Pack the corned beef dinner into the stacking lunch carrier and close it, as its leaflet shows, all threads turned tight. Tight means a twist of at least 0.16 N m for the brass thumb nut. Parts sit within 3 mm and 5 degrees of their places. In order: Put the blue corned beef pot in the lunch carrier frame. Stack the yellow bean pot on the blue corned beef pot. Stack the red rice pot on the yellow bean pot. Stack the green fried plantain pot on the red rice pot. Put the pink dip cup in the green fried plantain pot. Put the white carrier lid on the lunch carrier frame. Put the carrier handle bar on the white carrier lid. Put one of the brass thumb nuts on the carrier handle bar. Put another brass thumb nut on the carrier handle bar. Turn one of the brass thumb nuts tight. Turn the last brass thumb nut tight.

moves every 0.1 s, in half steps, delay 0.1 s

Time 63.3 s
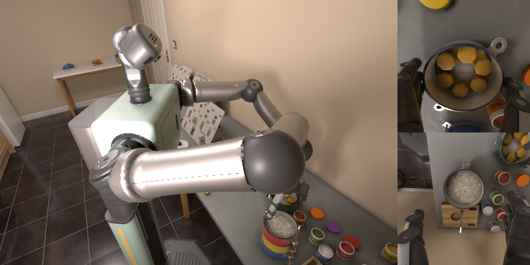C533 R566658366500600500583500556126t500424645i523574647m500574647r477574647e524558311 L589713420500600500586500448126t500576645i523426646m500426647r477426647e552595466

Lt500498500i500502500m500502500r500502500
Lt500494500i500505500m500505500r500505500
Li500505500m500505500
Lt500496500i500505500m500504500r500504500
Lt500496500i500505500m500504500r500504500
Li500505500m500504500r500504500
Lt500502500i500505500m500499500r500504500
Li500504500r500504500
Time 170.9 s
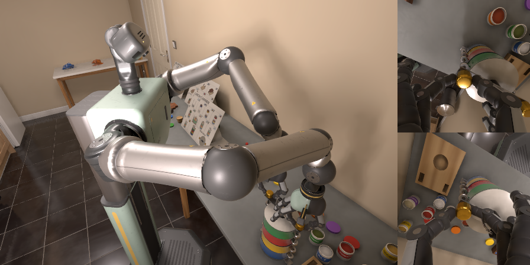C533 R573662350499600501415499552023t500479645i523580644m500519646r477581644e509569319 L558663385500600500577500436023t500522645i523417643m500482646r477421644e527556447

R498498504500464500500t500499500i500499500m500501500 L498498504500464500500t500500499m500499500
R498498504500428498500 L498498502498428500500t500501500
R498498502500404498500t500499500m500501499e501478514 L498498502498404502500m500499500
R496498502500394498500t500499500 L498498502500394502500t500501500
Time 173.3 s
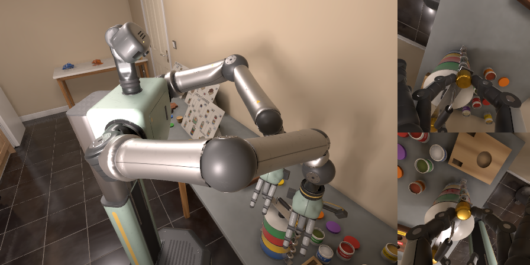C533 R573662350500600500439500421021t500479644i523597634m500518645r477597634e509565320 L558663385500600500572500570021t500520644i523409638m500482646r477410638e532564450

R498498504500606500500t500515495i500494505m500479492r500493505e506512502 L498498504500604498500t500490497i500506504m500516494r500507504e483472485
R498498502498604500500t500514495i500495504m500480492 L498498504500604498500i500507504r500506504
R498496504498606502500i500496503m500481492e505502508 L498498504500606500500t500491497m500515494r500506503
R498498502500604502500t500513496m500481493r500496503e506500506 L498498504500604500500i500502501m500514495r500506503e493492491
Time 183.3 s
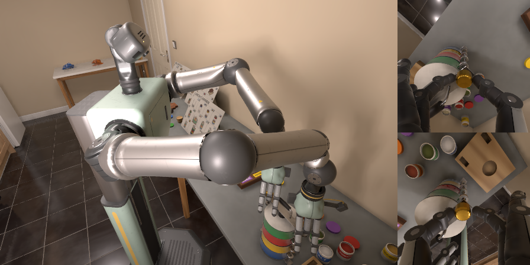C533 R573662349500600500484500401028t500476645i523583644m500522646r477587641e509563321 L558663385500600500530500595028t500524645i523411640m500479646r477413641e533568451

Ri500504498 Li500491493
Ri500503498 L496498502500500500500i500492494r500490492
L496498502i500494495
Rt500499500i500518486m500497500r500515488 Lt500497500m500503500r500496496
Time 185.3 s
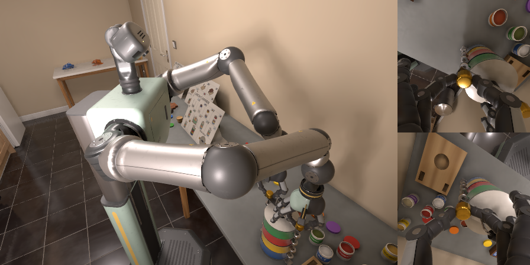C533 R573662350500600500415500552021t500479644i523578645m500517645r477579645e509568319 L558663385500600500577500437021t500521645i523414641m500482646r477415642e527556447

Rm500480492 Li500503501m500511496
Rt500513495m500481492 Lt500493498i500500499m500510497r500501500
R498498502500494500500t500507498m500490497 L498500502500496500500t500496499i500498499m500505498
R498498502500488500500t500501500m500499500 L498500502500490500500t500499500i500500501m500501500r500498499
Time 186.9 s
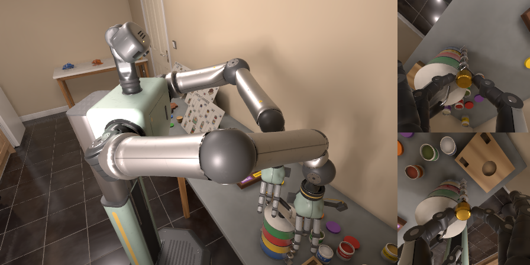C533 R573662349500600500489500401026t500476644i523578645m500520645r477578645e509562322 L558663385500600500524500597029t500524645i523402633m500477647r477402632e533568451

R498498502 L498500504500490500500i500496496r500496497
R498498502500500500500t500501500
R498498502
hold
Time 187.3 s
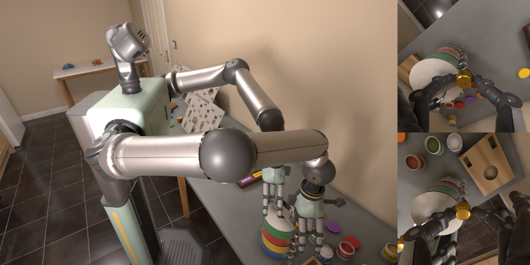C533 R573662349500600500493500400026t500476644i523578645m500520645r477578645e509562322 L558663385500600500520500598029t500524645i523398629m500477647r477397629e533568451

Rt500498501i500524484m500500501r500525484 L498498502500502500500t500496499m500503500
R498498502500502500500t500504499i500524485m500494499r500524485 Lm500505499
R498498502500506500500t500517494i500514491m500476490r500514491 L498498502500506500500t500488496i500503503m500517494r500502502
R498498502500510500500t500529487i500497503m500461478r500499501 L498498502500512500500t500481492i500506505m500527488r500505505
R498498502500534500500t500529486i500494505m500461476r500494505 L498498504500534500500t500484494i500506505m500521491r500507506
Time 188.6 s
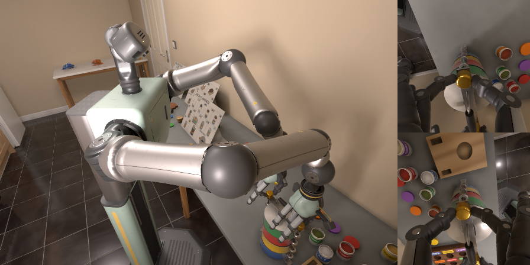C533 R573662350500600500402500479021t500479644i523589640m500517645r477587641e509569318 L558663385500600500600500507021t500521644i523413641m500482646r477412641e528558447

R498498502498604502500i500495503m500476489r500496502e505500508 L498498502500604500500i500502501m500518493r500503501e498500498
R498498502500580502500i500496502 L496498502500580500500i500502501r500503501e500502498
R498498502500538500500t500515495i500498501m500477490 L496498504500540500500t500487496i500502501r500502501
Ri500498501r500498501 Lm500517493r500503501
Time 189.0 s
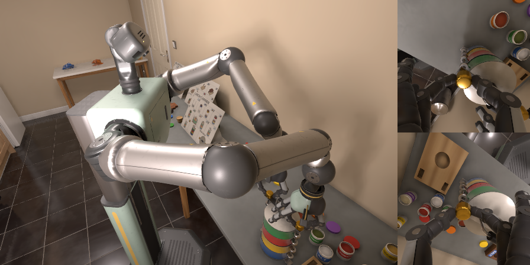C533 R573662350499600500413499549021t500479644i523585642m500517645r477583643e509568319 L558663385500600500579500439021t500521644i523417643m500482646r477418643e528557447

Ri500497501r500497501 Lr500503501
Lt500488496i500502500m500516494
R498498500500496500500t500507498i500501500m500488496r500499500 L496498502500494500500t500494498i500501500m500508497r500499500
R498498500500488500500t500500499i500503499m500499500r500503499 L496498502500486500500t500499500i500499500m500500501r500497499
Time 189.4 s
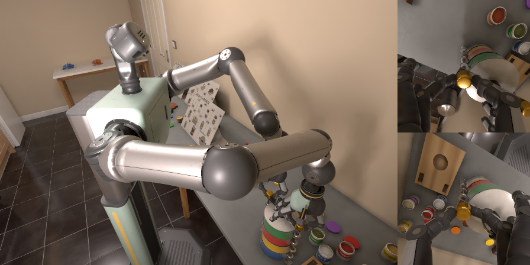C533 R573662350500600501415499552021t500479644i523581644m500518646r477580644e509569318 L558663385500600500577500436021t500521645i523420644m500482646r477422645e528557447

R498498502500462500500t500499500m500501500r500503499e503488512 L496498502498462500500t500501500m500499500
R496498502500426500500 L498498502498428500500i500499500
R498498502500404498500t500499500 L498500504500404502500t500501499m500500499
R498498504500396498500 L498498504500394502500m500499500
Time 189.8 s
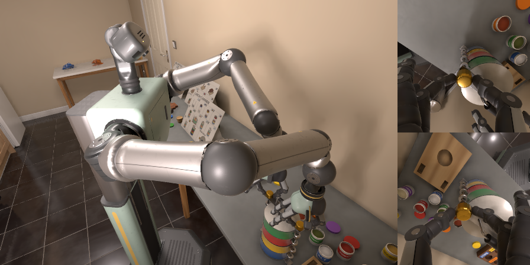C533 R573662349499600501401499516025t500477644i523584643m500520646r477583643e509565320 L558663385500600499595500470025t500523645i523418644m500480646r477419644e530561449

R498498504500394498500 L498498504500394500500m500499500
R496498504500396500500e503492512 L498498502502396500500
R498498502500394500500e504504506 L498498502502394502500
R498498500500394498500 L498498502500396500500e504516498
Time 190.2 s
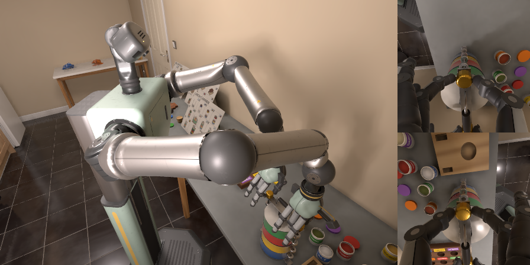C533 R573662350499600500420500440026t500477644i523584643m500520646r477583643e509563321 L558663385500600500588500548027t500523644i523418644m500479646r477419644e533568451

R498498500500396498500e504502504 L498500502500396500500e500504498
R498496502500396500500e506506504 L498498502500396500500e498500496
R496498502500420500500 L498498504500420500500
R498498502500462500500 L498498504500462500500
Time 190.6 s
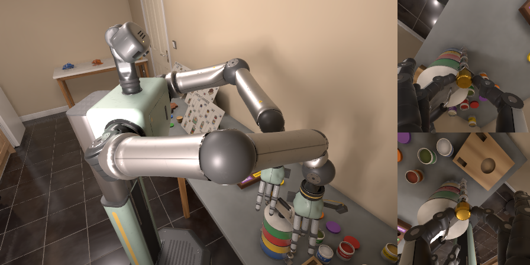C533 R573662349500600500477500403026t500476644i523584643m500520646r477583643e509562321 L558663385500600500537500593027t500523644i523418644m500479646r477419644e533568451

Li500492495m500499500r500492496
Rt500501499
Rt500502499
Rt500499501i500518486m500501501r500519486 Lt500498501i500484488m500502501r500485488
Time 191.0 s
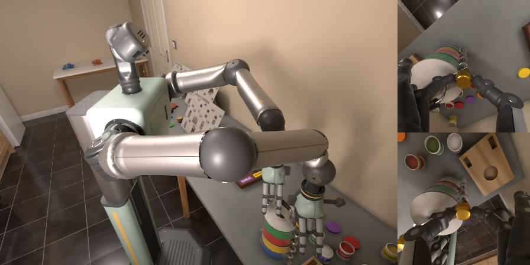C533 R573662349500600500494500400026t500476644i523584643m500520646r477583643e509562322 L558663385500600500521500598027t500523644i523412640m500478646r477412640e533568451

R498498502500502500500t500509498i500516489m500485495r500517488 L500498502t500499500i500486490m500504499
R498498502500506500500t500521492i500507495m500469485r500508495 L500498502500506500500t500488496i500493495m500519493r500493494
R498498504500510500500t500528487i500494504m500461476r500494504 L498498502500512500500t500499500i500496497m500500501r500495496
R498496504500534500500t500524489i500494505m500466481r500494505 L498498502500534500500t500496499i500499499m500506498r500498499e494490496
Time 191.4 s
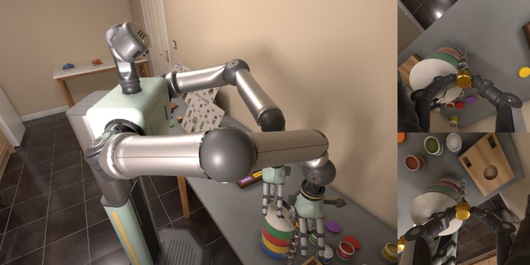C533 R573662349499600500490500400021t500478644i523597634m500516645r477597634e509562322 L558663385499600500524500597022t500521644i523399631m500482646r477400631e533568451

R498496504500572500500t500523491i500493504m500468484r500493505 L498498504498572500500t500488496i500501501m500518493r500504503
R498496502500596500500t500520492i500493504m500471485r500493504 L498498504498596498500t500481492i500505504m500529486r500506505
R498496502498602500500t500519493i500494504m500472487r500494504 L498498504500602498500t500482493i500507506m500526488r500506505e487472487
R498496502498606500500t500518494i500493504m500474488r500494503 L498498502500604498500t500483494i500507506m500525489r500506505
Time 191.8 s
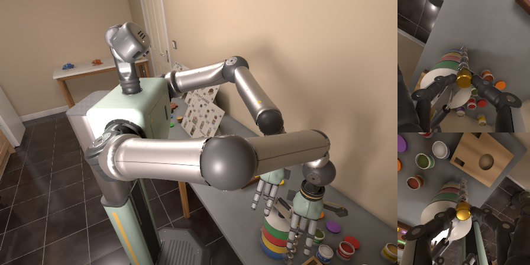C533 R573662349499600501447500415021t500479644i523588640m500517645r477589640e509565320 L558664385500600500565501576021t500521644i523401633m500482646r477402633e532565450

R498498502500604500500t500517494i500493504m500475489r500494503e504514500 L498498502500604500500t500485495i500506505m500524490r500507505
R498498502500604500500t500516494i500496502m500476489r500496502 L498498504500606500500m500523491r500507505
R498498502498606500500t500514495i500497501m500478491r500496502e505500508 L498498504500606498500t500486495i500503502m500522491
R498498502498606502500t500513495i500497501m500479491r500496502 L498498504500604498500t500487496i500502501m500520492r500505503e494492494
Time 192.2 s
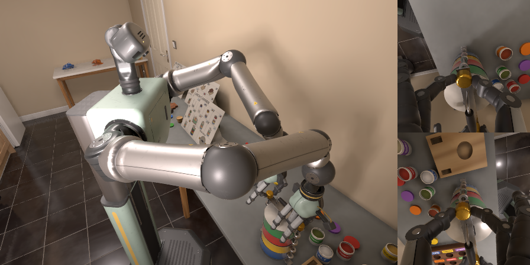C533 R573662350500600501401500489021t500479644i523582644m500517646r477582643e509568318 L558663385499600500600501497021t500520644i523410639m500482646r477410639e528557447

R498498502500604502500t500513496i500497501m500480492e505500508 L498498504500602500500t500488496i500502501m500519493e500504498
R498498502500582500500t500512496i500498501m500481492 L500498504500582500500t500489496i500503502m500517493
R498498502498540500500r500498500 L498498502500540500500t500490496i500504502m500516494r500503502
Rt500511496m500482493 Lt500491497m500515495r500503502
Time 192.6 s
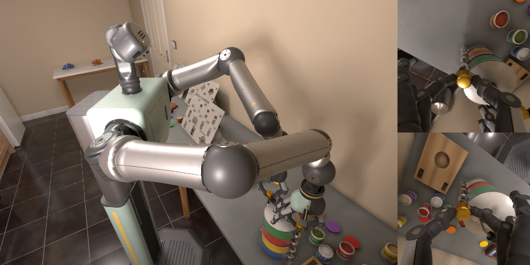C533 R573662350500600500414500552021t500479644i523578645m500518646r477579645e509569319 L558663385499600500577500437021t500521644i523412641m500482646r477414642e527556446

Rm500483493 Lm500514495
Rt500510497 Li500503502r500500499
R498498500500494500500t500505498m500491497 L498498502498496500500t500495499i500501501m500507498r500499499
R498498500500488500500t500500499m500499500 L498498502500488500500t500501500i500499500m500501500
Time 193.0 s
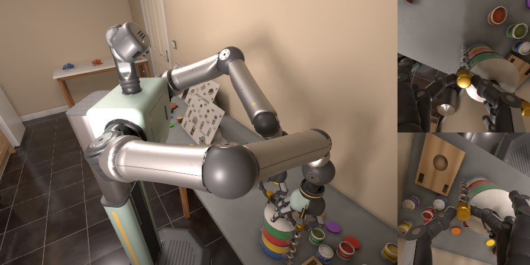C533 R573662350499600500415499553022t500479644i523578645m500518646r477577645e510569319 L558663385499600500577501436022t500521644i523416643m500482646r477417643e527556447

R498498502500464498500t500499500m500501500 L498498504500464500500m500499500r500499500
R496498502500426498500t500499500 L498498502500428500500
R496498502500402500500t500499500e503478516 L498498502500404500500t500501500
R498496504500396500500t500499500i500502499m500501500r500502500 L498500504500396500500i500500499m500500499
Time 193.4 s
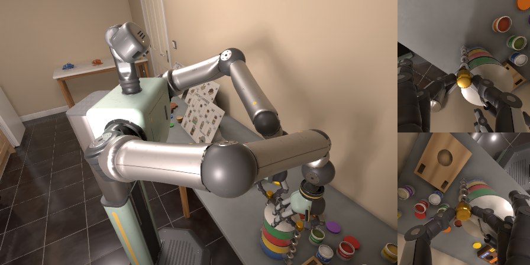C533 R573662349500600500403500526025t500477644i523578645m500520646r477577645e509567319 L558663385499600500592501461025t500523645i523415642m500480647r477415642e529558448

R498496504500396500500t500499500 L498498504500396500500t500502500m500499500
R498498502500394500500e501494510 L498498502500394500500t500501500i500500499
R498498502502394498500e502502504 L498498502500394500500i500498499m500499500r500499499e510528503
R498498502502396498500i500507497m500502500r500506496e504502504 L498500502500394502500i500494497r500494496
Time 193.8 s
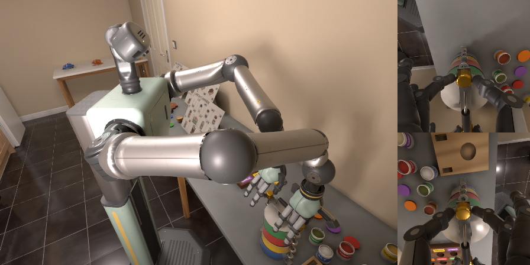C533 R573662350499600500420499440027t500476644i523579644m500520646r477579645e509563321 L558663385500600500588500548027t500524645i523415642m500479646r477415643e533566451

R498496502500398500500i500510495r500509495e506506504 L498498502500396502500i500491495m500499500r500491494e502512496
R498498502500396500500i500514492r500514492 L498498502500398500500i500490493r500489492e498502494
R498498502500420500500e504504504 L498498502500420500500i500492494m500499500r500489492e497498492
R498496504500462500500i500508494r500510493 L496498502500462500500i500493494r500491493
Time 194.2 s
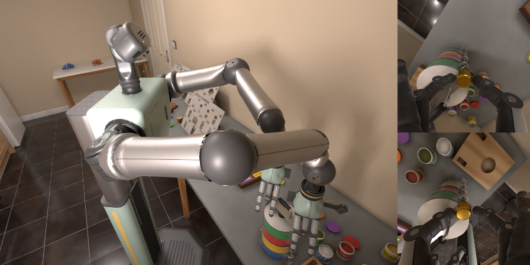C533 R573662349499600500477500403029t500476644i523589640m500522646r477588640e509562322 L558663385500600500537500593028t500524645i523406636m500478646r477408637e533568451

R498498502500490500500t500500501 L498498502i500493494r500494495
R498498502i500504497r500506495 L498498502500500500500i500496497
Ri500503497r500505496 Li500496496r500498498
R498498502500502500500t500502500i500508493m500497500r500505496 L498498504t500497500i500497497m500503500
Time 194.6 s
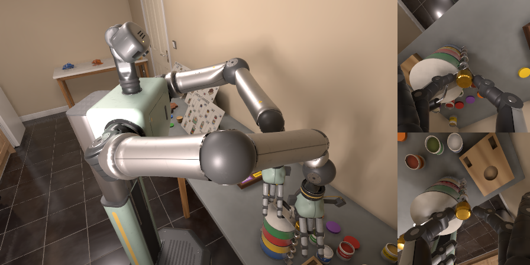C533 R573662349499600500494500400029t500476645i523596635m500522646r477599632e509563321 L558663384500600500520500598029t500524645i523400632m500477646r477400632e533567450

Rt500503499m500496499 L498498504500502500500t500497499i500498498m500505499
R498498502500506500500t500512496i500505496m500483494r500497502 L498498504500506500500t500487496i500503502m500519493r500500499
R498498502500512500500t500521492i500499500m500471487r500495504 L496498502500512500500t500501500i500499499m500501500r500497497
R498498502500532500500t500521491i500495504m500472486r500494505 L496498502500532500500t500494499i500500501m500508498r500498498
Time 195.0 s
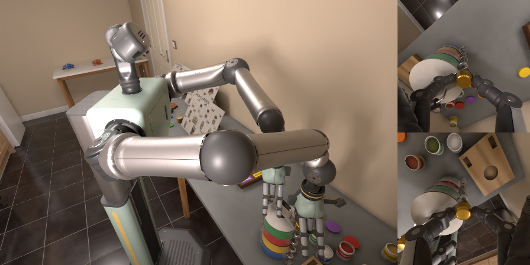C533 R573662350499600500492500400023t500478645i523599632m500518646r477602630e509563321 L558663385499600500522500597023t500521644i523399630m500481646r477401632e533567450

R498498502500562500500t500521492i500494505m500473487r500494505 L496498504498566500500t500487496i500504503m500519493r500499500
R498498502498580500500t500519493i500494505m500475489r500494505 L498498504498588498500t500480492i500506505m500527487r500503503
R498496502498586500500t500517494i500493505m500476490r500493505 L498498504500596498500t500483493i500508507m500524489r500506504e487474487
R498498502498588500500i500495503m500477490r500493504 L498498504500596500500t500484494i500505503m500523490r500506505
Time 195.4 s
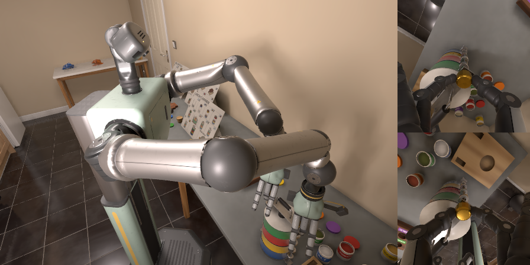C533 R573662350499600500446500416021t500479644i523593637m500518645r477594637e509567319 L558663385500600500569500573021t500520644i523406636m500482646r477403634e531562449

R496498502500588500500t500515495m500478491r500495503e504512500 L498498502500596500500t500486495i500503502m500521492r500507505
R498498502500588500500t500514495i500497502m500479492r500494504e502500504 L498498504500598498500t500487495i500504502m500519492r500507504
R498498502500588500500i500495503m500480492r500493504 L498498504500598498500t500487496i500506504m500519493r500505503
R498498502498568500500t500513496m500481493r500495503e506506506 L498498504500574500500t500488496i500506504m500518493r500505503e496496494
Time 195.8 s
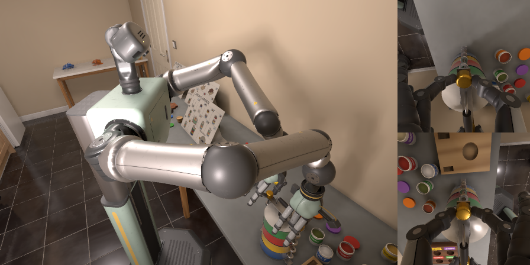C533 R573662350500600500405500468021t500479644i523588640m500518646r477586641e509568318 L558663385500600500600500507021t500520644i523411640m500482646r477412640e528557447

R498498502498534500500t500512496i500498501m500482493r500498501 L498498502500536500500i500506503m500517494r500506503
Ri500498501m500483493r500499500 Lt500488496i500502501m500516494
Rt500511496i500498501m500484494 Lt500489496i500501500m500515494
Rt500510496r500498501 Li500502501m500515495r500504502
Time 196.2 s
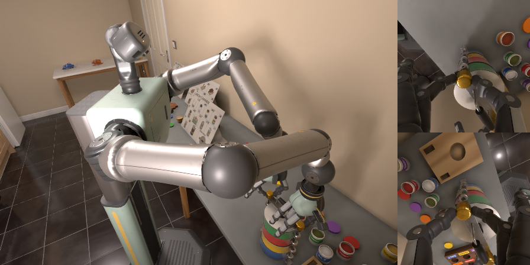C533 R573662350500600500400500491022t500479644i523584643m500518646r477582644e509568319 L558663385500600500598500483021t500521645i523417643m500482646r477419644e528557447

R498498502500494500500t500505498i500499500m500492497r500500501 L498498504500496500500t500495499i500502501m500508498r500501501
R498498502500488500500t500501500i500501499m500499500r500501500 L498498504500488500500t500499500i500499500m500501500r500499499
R498498502500468500500t500499500m500501500 L498498502500464500500t500501500i500499500m500499500r500498499
R498498502500438500500 L498500502500432500500
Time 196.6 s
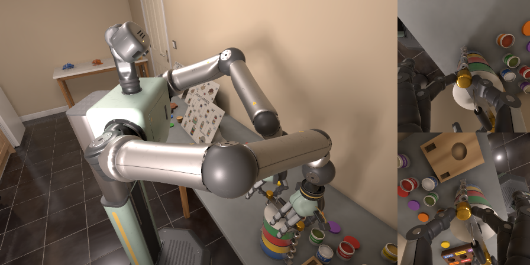C533 R573662349500600500402500478024t500478645i523583643m500520646r477582644e509568319 L558663385499600500600501496024t500522645i523416643m500480646r477419644e529558448

R498498504500418500500t500499500i500501500 L498500502500412500500t500501499m500500499
R498498504502412500500t500499500m500501500 L498498504500404500500t500501500m500499500
R496498504502412500500 L498498504500404500500t500501500m500499500
R496496502500414498500 L498498502500404500500t500501500e510528505
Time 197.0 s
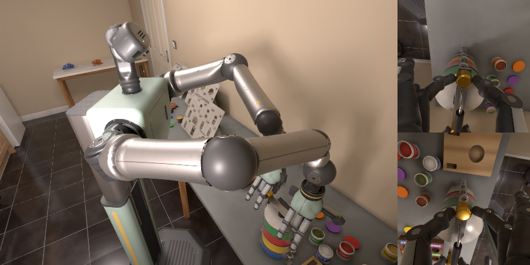C533 R573662350499600500435500424027t500477645i523585642m500521646r477582644e509564321 L558663385500600500579500561027t500523645i523417643m500479646r477418643e532564450

R498496500500412498500e501494508 L498498502500402500500
R498498502500412500500 L498498502500404500500e506520502
R498498502500434500500e505500508 L498500504500428500500i500496497r500495497e500502498
R498498502500468500500 L500498504500464500500i500492494m500499500r500488492
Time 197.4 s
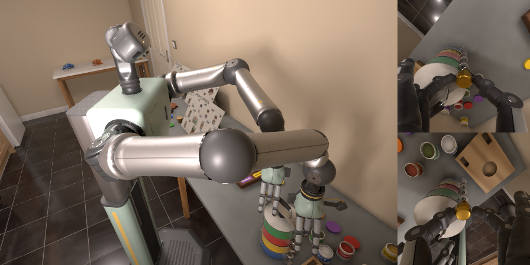C533 R573662350500600500490500401027t500476645i523584643m500521646r477582644e509562322 L558664385500600500524500597028t500524645i523416643m500479646r477417643e533567451

Li500490493r500487491
Li500489492r500490493
Li500491494r500494496
Ri500518487m500498500r500520485 Lt500497500i500490492m500503500r500492494
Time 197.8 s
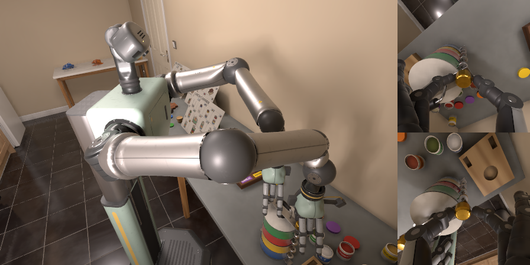C533 R573662349499600500493500400027t500476645i523584643m500521646r477582644e509562322 L558664385500600500520500598028t500524645i523404634m500478646r477404634e533567451

R498498504500502500500t500506498i500517488m500491497r500519487 L496498502500502500500t500497499i500494495m500505499
R498498504500506500500t500515495i500508494m500479492r500510493 L496498502500506500500t500487496i500501500m500519493r500499500
R498498502500512500500t500522491i500499501m500470485r500495504 L498498504500512500500t500479492i500506505m500530486r500506505
R498496502500530500500t500520492i500494505m500472486r500494505 L498498504498534500500t500480492i500506505m500529486r500506505
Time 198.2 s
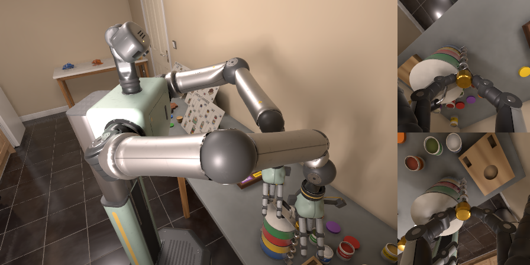C533 R573662349499600500489500401021t500479644i523597634m500517645r477597634e509563322 L558664385500600500525500597021t500521644i523402632m500482645r477401632e533567450

R496496502500560500500i500494505m500473488r500493505 L498498504498568500500i500506505m500528487r500506505
R496498504498580500500t500518493i500494504m500475489r500494504 L498498504500588498500t500483493i500507505m500525489r500507505e487476487
R496498504498586500500t500517494i500496503m500476490r500496503 L496498502500596498500t500484494i500507504m500524490
R498498504500588500500t500516494i500498501m500478490r500495503 L496498504500598500500t500486495i500507504m500522491r500506504
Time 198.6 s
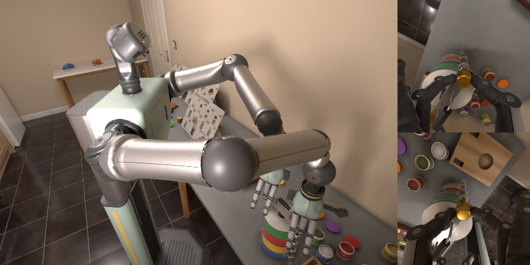C533 R573662350499600500446500416021t500479644i523590640m500517645r477589639e509565320 L558664385500600500569500572021t500520644i523408638m500482646r477408638e531563450

R498498504500586500500t500515495m500479491r500497502 L498498504500596500500i500507504r500506504
R498498504498586500500t500514495m500480492r500499501e504504504 L498498504500598498500t500486495i500507504m500520492r500506503
R498498504498588500500t500513495i500497502m500481492r500499501 L498498504500598498500t500487495i500507504r500504502
R498498504500566500500t500512496i500495503m500482493r500500499 L498498504500574500500i500507503m500519493r500503501e495496492
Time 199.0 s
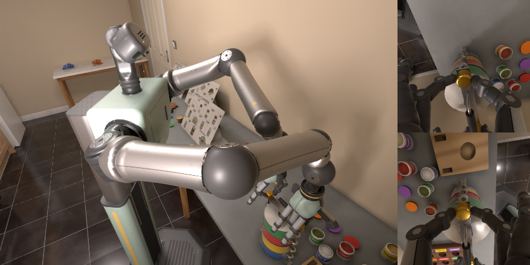C533 R573662350500600500403500475021t500479644i523588640m500518646r477587641e510569319 L558664385500600500600500498021t500520644i523418643m500482646r477416642e528556447

R498498502500532500500r500501499 L498498502500536500500t500487496r500504502
Ri500498501m500483493 Lr500504502
Rt500511496i500499501 Lt500488496r500504502
Ri500499501 L498498504500500500500m500518493r500503501
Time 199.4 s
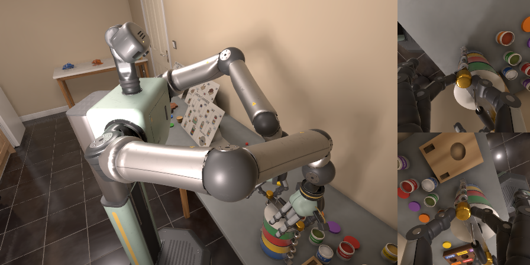C533 R573662350500600500401500489021t500479644i523585643m500518646r477584643e510570318 L558664385500600500598500482021t500521644i523423645m500482646r477420644e527557447

Ri500499500 Lm500517494r500503501
Ri500503498 Lt500489496m500516494
R498498504500496500500t500506498i500503498m500491497r500502499 L498498504498496500500t500494498m500508497r500499500
R498498504500490500500t500499500i500501500m500499500r500501500 L498498504498488500500t500501500m500501500
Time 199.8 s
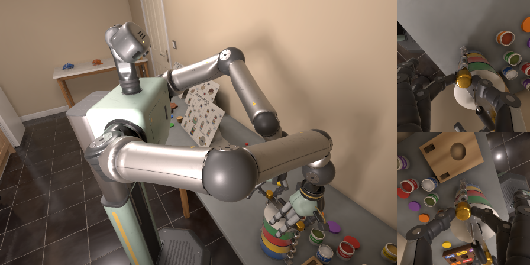C533 R573662350499600500401499487021t500479644i523586642m500518646r477584643e510570318 L558664385500600500598500483022t500521644i523423645m500482646r477422645e528557447

R498498502500468500500m500501500e501490508 L498498502500466500500m500499500
R498498502500438498500t500499500 L498498502500432500500
R498498502500420498500t500499500r500499500 L498498502500410500500t500501500
R498498502500414500500t500499500i500501500m500501500r500501500 L498498502500402500500t500501500i500498499m500499500r500499499
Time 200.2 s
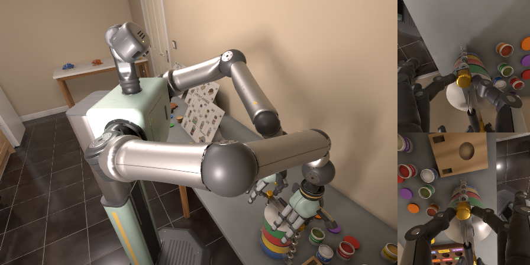C533 R573662350500600500410500456025t500477644i523585642m500520646r477584643e509567319 L558663385500600500598500519025t500522645i523423645m500480646r477421645e529559448

R498498502500412500500t500499500i500503498r500502499 L498500502500402502500t500501500
R498498504500412500500m500502500r500501500 L496500502500402502500e510528503
R498498504502412500500m500501500r500502499 L498498502500402500500
R498498502502412500500i500504497r500503498e503496508 L498496502500402500500
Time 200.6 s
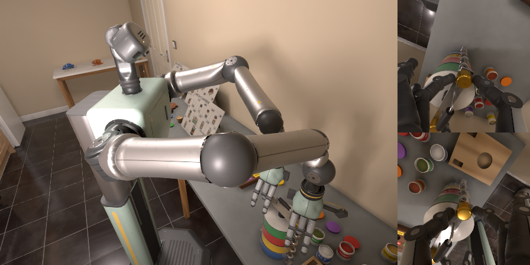C533 R573662350499600500464500407028t500476645i523586642m500522646r477586642e509563322 L558664385500600500552500585027t500523645i523421644m500479646r477420644e533566451

R498496500500434498500i500505497r500505497 L498498502500424500500i500498499r500498499e504514498
R498498502500470500500i500511492m500501500r500510493 L498500502500466500500i500493497r500493497
R498498502500492500500r500508494 L496500504500492500500
Ri500508494r500506495 L498498504
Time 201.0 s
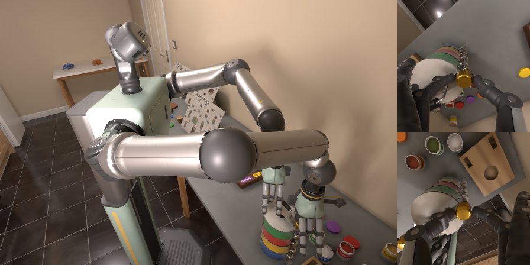C533 R573662350499600500494500400028t500476645i523592638m500522646r477594637e509562322 L558664385500600500520500598027t500524645i523416642m500479646r477414641e533568451

Rr500506495
Rt500503500i500510492m500497500r500508493 Lt500497500i500482488m500503500r500484488
R496498502500502500500m500495499r500506495 L498498502500502500500t500497499i500483488m500505499r500485489
R496498504500506500500t500513496i500505496m500480493r500499500 L498498502500506500500t500489496i500492494m500517494r500493494
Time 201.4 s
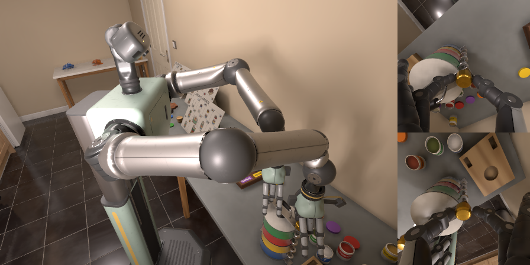C533 R573662350500600500493500400026t500477645i523599633m500520646r477601631e509562322 L558663385500600500521500598025t500523645i523401633m500480646r477402633e533568451

R496498502500512500500t500522491i500498501m500468484r500494505 L496498502500510500500t500481493i500502501m500527488r500501501
R498498502500530500500t500520491i500494505m500472486r500494505 L496498504500532500500t500480492i500505504m500528487r500506505
R498496504498556500500t500520492i500494505m500473487r500494505 L496498504500564500500t500481493i500504503m500526488r500506505
R498496504498574500500t500518493i500494505m500475489r500493505 L496498504500584498500t500483493i500503502m500524489r500506505
